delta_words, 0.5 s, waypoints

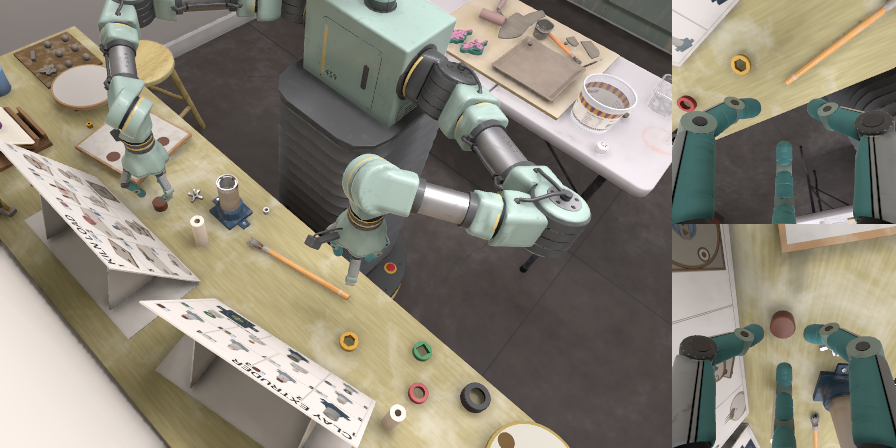R -328 919 686, 0 100 0, 93 0 37, 45, tips 0 -31 147, 26 15 147, -26 15 147. L 113 794 450, 0 100 0, -79 0 62, 52, tips 0 34 147, 29 -17 147, -30 -17 147. Base. Camera 989, 8 83 56, 99 -10 0

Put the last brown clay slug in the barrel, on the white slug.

R down 45 near 1 close 14t500508500i493496500m507496500 L right 0 close 1t500499500i500500500m500500500 B500500500
